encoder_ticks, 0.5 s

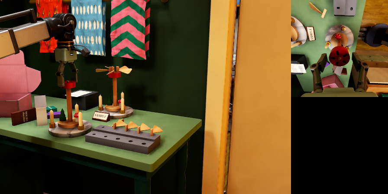R joints 5 103 119 119 0 -103 80, 728 -62 200, 0 -1 -100, -100 -9 0, 71. Torso joints 623. Base. Camera -168 -880 426, 86 45 -24, 47 -88 0
2106,3223,119,119,2042,874,2954,71,623,0,0,2048

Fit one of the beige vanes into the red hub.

2152,3232,150,150,2045,863,3103,71,623,0,0,2048
